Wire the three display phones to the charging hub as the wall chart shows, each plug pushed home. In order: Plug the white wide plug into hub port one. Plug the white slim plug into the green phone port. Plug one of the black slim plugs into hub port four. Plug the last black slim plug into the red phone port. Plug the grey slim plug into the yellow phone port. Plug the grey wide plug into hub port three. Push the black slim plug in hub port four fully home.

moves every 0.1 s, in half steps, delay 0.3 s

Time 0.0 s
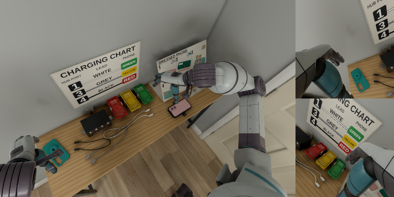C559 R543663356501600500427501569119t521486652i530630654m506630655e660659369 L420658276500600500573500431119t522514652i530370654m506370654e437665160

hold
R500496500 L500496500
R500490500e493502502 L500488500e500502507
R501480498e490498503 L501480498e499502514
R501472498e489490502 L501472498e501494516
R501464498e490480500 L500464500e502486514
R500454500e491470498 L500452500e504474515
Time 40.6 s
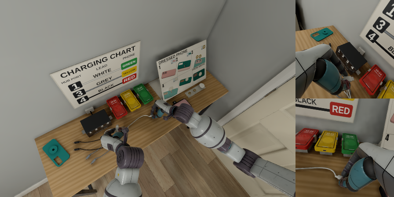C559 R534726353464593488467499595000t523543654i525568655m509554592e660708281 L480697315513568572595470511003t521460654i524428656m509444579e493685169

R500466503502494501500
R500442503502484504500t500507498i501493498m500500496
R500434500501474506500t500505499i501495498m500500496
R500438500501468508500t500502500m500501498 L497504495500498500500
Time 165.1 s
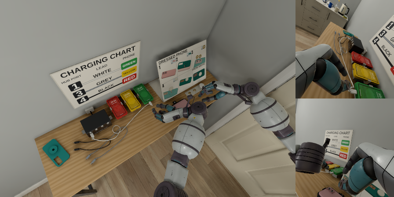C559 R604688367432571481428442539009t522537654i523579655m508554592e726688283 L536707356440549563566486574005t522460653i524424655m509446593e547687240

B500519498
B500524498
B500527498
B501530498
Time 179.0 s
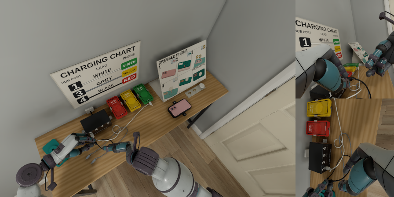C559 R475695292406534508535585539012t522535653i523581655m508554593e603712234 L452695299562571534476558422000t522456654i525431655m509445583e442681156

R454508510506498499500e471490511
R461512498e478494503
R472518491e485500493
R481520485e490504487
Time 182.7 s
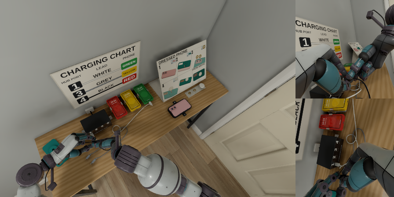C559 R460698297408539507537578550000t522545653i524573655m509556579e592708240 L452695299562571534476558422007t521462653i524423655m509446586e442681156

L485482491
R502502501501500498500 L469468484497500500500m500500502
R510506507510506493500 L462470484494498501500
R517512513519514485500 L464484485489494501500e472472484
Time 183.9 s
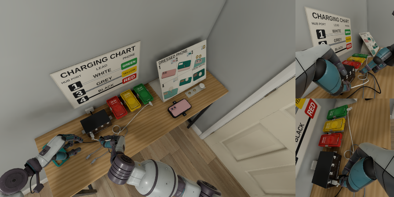C559 R467703304421551534560555558000t522545653i524573655m509556579e592707242 L437694294554579527489539409008t521462654i523421655m509446593e432671149

R517522521521520479500e483490509 L467530497478472506500
R511526521521520479500e479488511 L467532497478470506500
R504532524521520479500 L467534497480470507500
R497538523520518480500 L467538497481470508500
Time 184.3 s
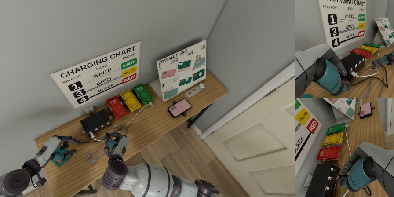C559 R473707309436556553576534556000t522545653i524573655m509556579e590706243 L429700293547585523507522403008t521462654i523421655m509446593e428666146

R490534520517514485500 L467544497481468508500
R490526513510510490500 L468542498482470507500
R495516506505506494500 L481526498489482504500
hold
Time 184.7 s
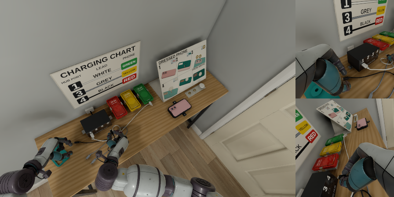C559 R475714315453555569586513549000t522545653i524573655m509556579e585703244 L422708293539590518527508404008t521462654i523421655m509446593e426662145

hold
hold
hold
hold
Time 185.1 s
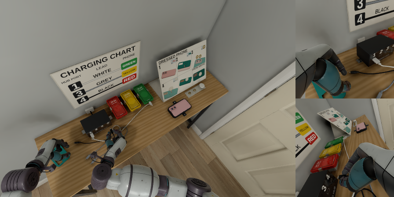C559 R474717317459553574589506545000t522545653i524573655m509556579e580702244 L417713292534592516541501409008t521462654i523421655m509446593e426662146

hold
hold
hold
L504512524503504500500e506500525
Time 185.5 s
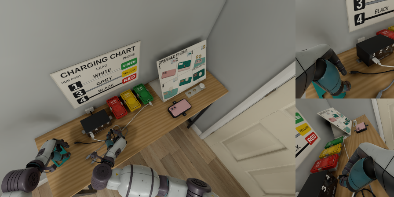C559 R474717317459553574589506545000t522545653i524573655m509556579e580702244 L417713292534593516541501409008t521462654i523421655m509446593e426662146

L511524549504508501500e513506548
L513530558506510502500
L511532549506510502500
L507526533504506501500
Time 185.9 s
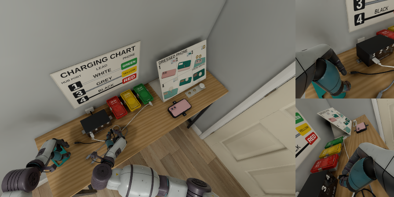C559 R474717317459553574589506545000t522545653i524573655m509556579e580702244 L417713292534593516540501408008t521462654i523421655m509446593e426662148

L502524517
L501528506502502501500
L499528502
L500518500
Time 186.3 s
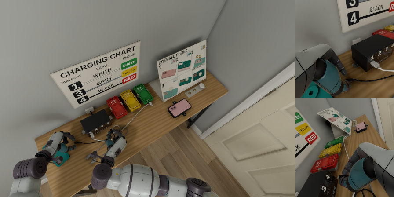C559 R474717317459553574589506545000t522545653i524573655m509556579e580702244 L420720304535592517533505406008t521462654i523421655m509446593e430665158

L503514500
hold
Lt498501499
hold
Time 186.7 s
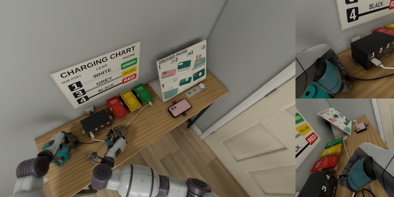C559 R474717317459553574589506545000t522545653i524573655m509556579e580702244 L420724305535592518532506406008t523462654i523421655m509446593e432666160

L504508501
L507502500t498500500i500501500
L506502499t499498501i500504500
hold
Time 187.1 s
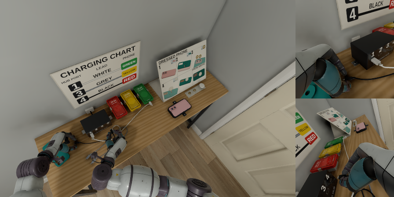C559 R474717317459553574589506545000t522545653i524573655m509556579e580702244 L420724305535592517532505406008t523462653i523421655m509446593e432666160

Lt501497501i501505500
Lt501496500i501505500
Lt500495500i500505500
Lt500495500i500505500
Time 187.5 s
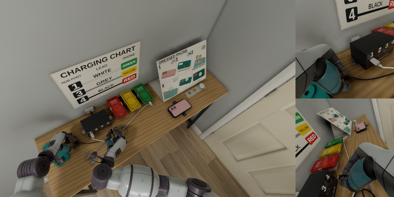C559 R474717317459553574589506545000t522545653i524573655m509556579e580702244 L421724305535592517532506406005t521461653i524425655m509446593e432666159

Lt500495500i501505500
Lt499498499i500502499
Lt500495498i501505498m500500498
Lt500492497i501508497m500501496
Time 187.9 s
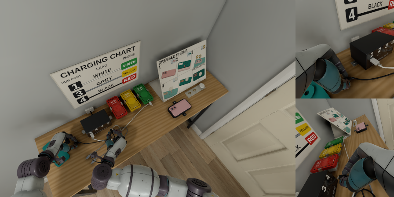C559 R474717317459553574589506545000t522545653i524573655m509556579e580702244 L421724305535592517532506406000t522457654i524430655m509446593e432666159

Lt500490497i501509497
Lm500500496
Lm500500496
Lm500500496
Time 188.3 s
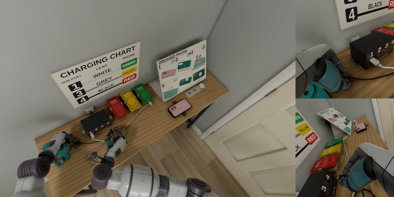C559 R474717317459553574589506545000t522545653i524573655m509556579e580702244 L421724305535592518532506406000t522456653i524431655m509446590e432666159

Lm500500496
hold
R498502503t502512496i502487496m500500499 Lm500500496
R491506511501500498500t502514495i502485495
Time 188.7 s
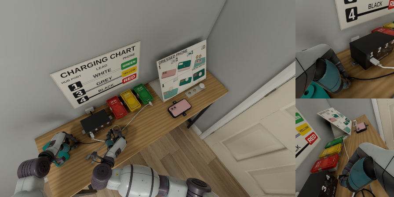C559 R474717317459553574589506545000t522545653i524573655m509556579e580702244 L421724305535592518532506406000t522455653i524431655m509447585e432666159

R486510522504498495500 Lm500499497
R481512528505498496500e483484515
R484514528505498496500
R489508517 Lm500499498
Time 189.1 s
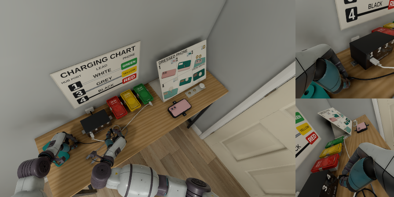C559 R473718319459553574589505545000t522546653i524573655m509556579e580702244 L421724305535592518532506406000t522455653i524431655m509446581e432666159

hold
hold
hold
R500502503499500502500
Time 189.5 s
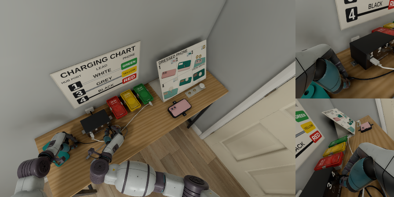C559 R470720323460552575589502546000t522546653i524573655m509556578e577699246 L421724305535592518532506406000t522455653i524431655m509445579e432666159

R499500504498498503500
R498500506
R497500508
R497500508
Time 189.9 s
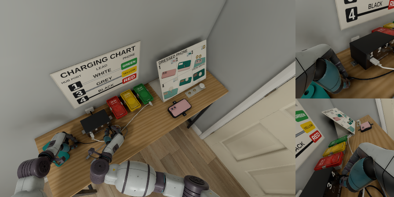C559 R470720323459552575589503546000t522546653i524573655m509556578e577699246 L421724305535592518532506406000t522455653i524431655m509444578e432666159

R494500508
R495502506
hold
Lt501493498i501508497
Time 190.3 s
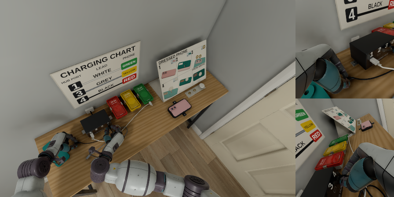C559 R470720324458552574588504547000t521546652i524573655m509556578e577699247 L421724304535592518532506406000t522455653i524431655m509444578e432666159

Lt501492498
Lt501495498i501506498
R496504505502500501500 Lt501497499i501504499m500500502
R495504506503502502500t504513496 Lm500500503
R494504508 Lm500501504
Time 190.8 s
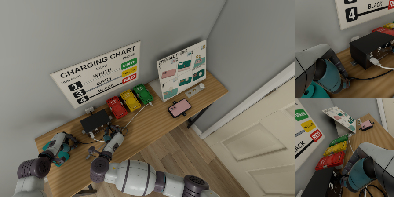C559 R470720324458552575588504547000t521546652i524573655m509556578e577699247 L421724304535592518532506406000t522455653i524431655m509444578e432666159

R493502510
hold
hold
hold
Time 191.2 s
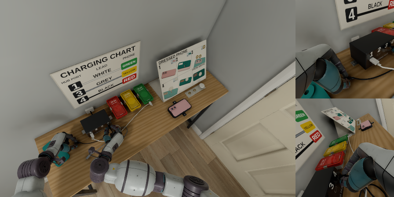C559 R470720325458550576589504546000t521546652i524573655m509556578e576699246 L421724304535592518532506406000t522456653i525430655m509445582e432666159

R494504508
R493504510
R493504512
R492502514
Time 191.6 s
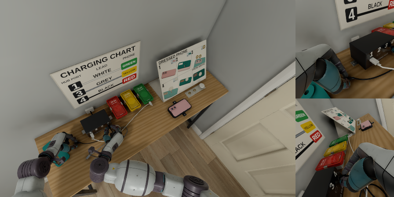C559 R469720325459550576589504546000t521546652i524573655m509556578e576699246 L421724304534592518532506406000t522456653i525430655m509445583e432666159

hold
R493504510500500500500
hold
hold
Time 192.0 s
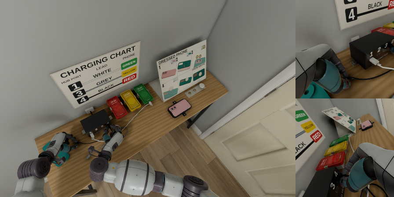C559 R469719326459550576589504546000t521546652i524573655m509556578e575699247 L421724304534592518532506406000t522456653i525430655m509445583e432666159

hold
hold
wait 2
R495504506
R498504503
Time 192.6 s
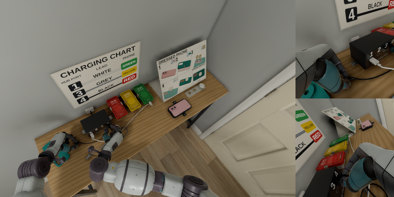C559 R469720326459550576589504546000t521546652i524573655m509556578e575698247 L421724304535592518532506406000t522456653i525430655m509445583e432666159

hold
R498502503
hold
hold
Rt504510497i502488496 Li500504499m500500501
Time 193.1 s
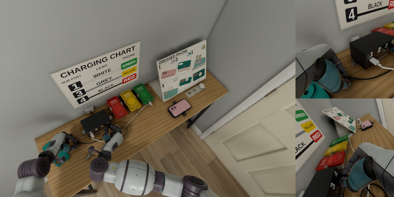C559 R469720326459550576589504546000t521546652i524573655m509556578e575699246 L421724304535592518532506406000t522456653i525430655m509445583e432666159

R499502502t501503499i500496499
Rt500499500i500501500 Lt500495499i500505498
Li501506498m500500499
Ri500501500 Lt501493499i501507498m500499498
R497498500t500499500i500501500 L500500500t501492498i501508498m500499497
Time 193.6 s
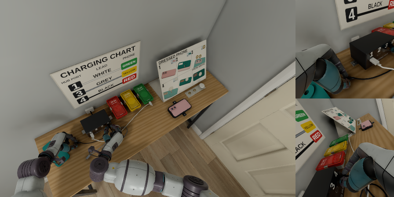C559 R469720326459550576589504546000t521545653i524574655m509556578e575699246 L421724304535592518532506406000t522456653i524430655m509445583e432666159

R502482494 L504486495m500499497
R511464486e512502507 L509470489t501492498i502509497
R523446470499500502500t500495500i499504499m500500502e527506508 L520462470503502500500t500495499i501506498
R531440456495496506500t500493500m500499506e537512501 L532468452504504498500t500497499i500504499
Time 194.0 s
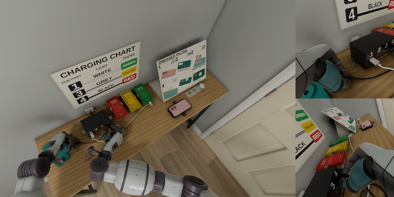C559 R469719325459550576589504546002t521544653i524576655m509556578e575699246 L421724304535592517532506406000t522455653i524431655m509444581e432666159

R531450456489490514500i499504500m500499505e546520495 L543478437504506498500t500496499m500501502
R525462464481486521500t501496501m500499508e550522493 L545476439504508498500t501494498i501505498
R520474470477484523500t500498501m500500505e550522491 L547480445505512496500i501506498m500500501
R518474473476482524500m500501505e547520488 L546478460509514495500t501493498i501507498m500499499
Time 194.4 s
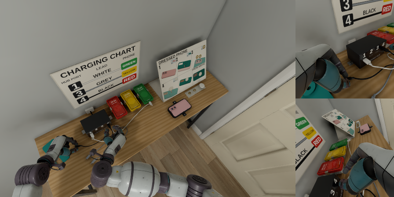C559 R473710320457551574588507547007t521540653i523579654m509555581e581700247 L425718299535592518531507405000t522456654i524431655m509444580e429665151

R521474473476482524500m500500503e547518485 L544476476512518494500t501492497i501508497m500499498
R520476470474482523500m500500503e545518484 L541476489515522494500t501491497i502509497
R519474472475484523500m500500503e539516485 L541472506518528493500
R519474472473484525500e535514484 L539470518520530493500i501508497m500500499
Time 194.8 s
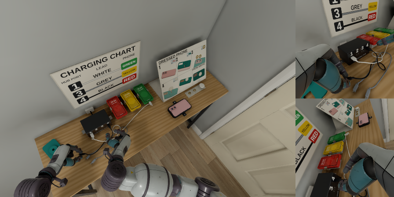C559 R477702311438553558578531554012t521535654i523581655m509555589e591705245 L436713287538590521523513404000t522456653i524431655m509444580e426665137

R519476472472484524500e533514483 L539470528522530491500
R518476473473484522500e531512483 L537472531523530493500
R516476472473484522500e526512482 L540470531525530494500
R516476472473484522500 L538470529528528494500
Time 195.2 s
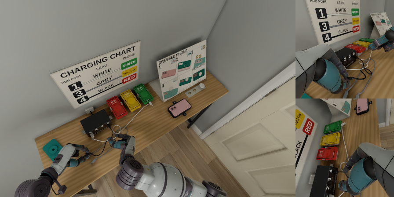C559 R481697304423549540563555555012t521535654i523581655m509554592e599708242 L445707288545586524504525403000t522456653i525431655m509444579e428667137

R515482474473484519500 L538472529528526494500
R511488479477486517500 L538472529528526494500
R507502485480488513500 L533476526525522494500
R499516492484490511500 L525482520519516495500
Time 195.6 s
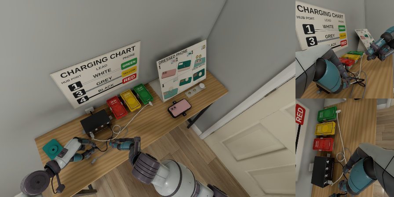C559 R484691297412542522547574548012t521535654i523581655m509555592e605711237 L453700295554579529486543411000t522456653i525431655m509444579e433674144

R491528498490494507500e511506489 L514490511511508496500
R489534501494496505500e510504490 L505496504504504498500t501494498i501506498
R492524501e506502495 Lt500497499i500503499m500501501
Lm500501503
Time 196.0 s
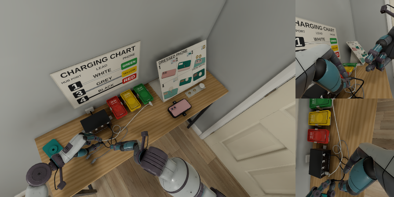C559 R484692293407536509536584540012t521535654i523581655m509555592e607713234 L460695300562571533476557422000t522456653i525431655m509444579e440680153

L500500500m500501504
hold
hold
R488486516513496493500
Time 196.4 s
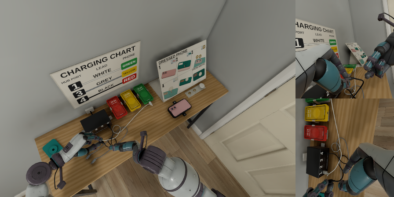C559 R482696294406534507535585539012t521535654i523581655m509555592e608713232 L460695300562571533475558422000t522456653i524431655m509445581e441681154

R474472528527492485500
R461472531527492485500
R456490524517494488500e469474544
R455504513510496493500e478476541
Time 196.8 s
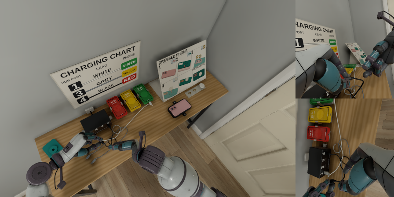C559 R481694296407537508536581545012t521535654i523581655m509555592e608713234 L460695300562571533475558422000t522456653i524431655m509445583e441681154

R456512504e489478540
R468522493e494490518
R477524487e494500498
R489514489
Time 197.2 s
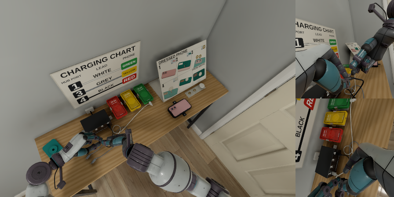C559 R472693300410543509540572556012t521535654i523581655m509555592e602707245 L460695300562571533475558422000t522456653i524431655m509445583e441680154

hold
hold
R500502500
hold
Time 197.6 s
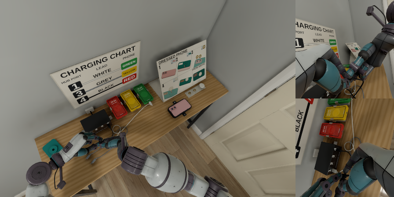C559 R468697298410543509540572556012t521535654i523581655m509555592e601706246 L460695300562571533475558422000t522456653i524431655m509445583e441681154

hold
R500504500501500498500
R499506502504500498500t500503500i500499500
Rt500506499i500495500
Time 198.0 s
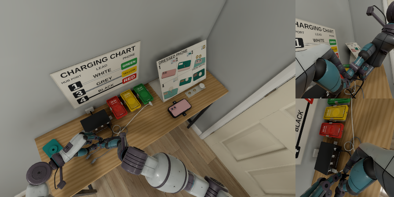C559 R468697298410543509540572556012t521535654i523581655m509555592e601706246 L460695300562571533475558422000t522456653i524431655m509445583e441681154

R502502501t500506500
Rt500506500i500495500
Rt500505500i500495500
Rt500506499i501495500
